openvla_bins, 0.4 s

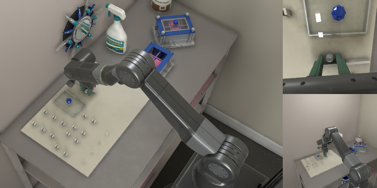R -249 -16 1696, -8 55 83, -82 -51 26, 30. Base. Camera 1445, 8 -55 -83

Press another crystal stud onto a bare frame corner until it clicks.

128 128 128 128 128 128 0 128 128 128
